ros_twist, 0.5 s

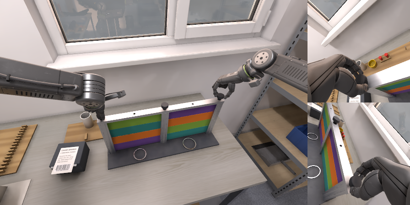R 634 -301 262, -1 -1 -100, 60 80 -1, 22, tips 13 22 104, 21 57 105, 5 57 105, -8 34 54, -18 33 49. L 528 187 263, -1 0 -100, -86 -51 0, 22, tips 14 -21 104, 19 -56 104, 5 -57 104, -8 -34 54, -18 -33 48. Base. Head -1 41. Camera 139 -4 664, 75 -1 -66, -2 -100 0

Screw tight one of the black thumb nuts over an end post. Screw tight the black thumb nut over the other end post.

right_twist: {linear: {x: -0.001, y: 0.002, z: -0.001}, angular: {x: 0.00, y: 0.01, z: -1.85}}
right_gripper: {position: 0.007}
right_thumb: {thumb_x: 0.000, thumb_y: 0.003, thumb_z: -0.001}
right_index: {index_x: -0.001, index_y: -0.002, index_z: 0.000}
right_middle: {middle_x: 0.000, middle_y: -0.002, middle_z: -0.001}
right_ring: {ring_x: 0.000, ring_y: 0.000, ring_z: -0.003}
right_little: {little_x: 0.000, little_y: 0.000, little_z: -0.006}
left_twist: {linear: {x: -0.002, y: 0.001, z: -0.002}, angular: {x: 0.01, y: 0.02, z: -1.86}}
left_gripper: {position: 0.007}
left_thumb: {thumb_x: -0.002, thumb_y: -0.002, thumb_z: 0.000}
left_index: {index_x: 0.000, index_y: 0.002, index_z: -0.001}
left_middle: {middle_x: 0.000, middle_y: 0.004, middle_z: 0.000}
left_ring: {ring_x: 0.000, ring_y: 0.000, ring_z: -0.007}
left_little: {little_x: 0.001, little_y: 0.000, little_z: -0.007}
cmd_vel: {linear: {x: 0.000, y: 0.000}, angular: {z: 0.000}}
head: {pan: 0.00, tilt: 0.00}
